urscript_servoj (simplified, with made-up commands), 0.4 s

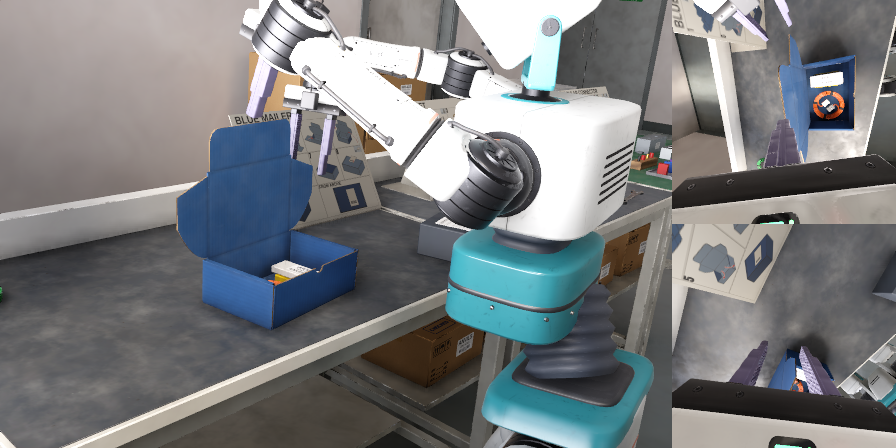R joints 105 21 -96 56 -71 93 -68, 591 -148 997, 0 14 -99, -97 -23 -3, 60. L joints 122 15 -93 69 103 -95 -38, 559 68 1143, 31 -1 -95, -95 3 -31, 0. Torso joints 311. Base. Camera -281 1076 1350, 52 -80 -30, -83 -56 7
right: servoj([1.8355, 0.3743, -1.6818, 0.9793, -1.2445, 1.6183, -1.1878])
right: rq_move(136)
left: servoj([2.1357, 0.2594, -1.6270, 1.2001, 1.7981, -1.6569, -0.6546])
left: rq_move(255)
set_torso([0.311])
set_base([0.000, 0.000, 0.0000])

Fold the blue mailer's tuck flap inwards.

right: servoj([1.8365, 0.3765, -1.6820, 0.9868, -1.2482, 1.6124, -1.1842])
left: servoj([2.1278, 0.2679, -1.6282, 1.2165, 1.7930, -1.6490, -0.6473])
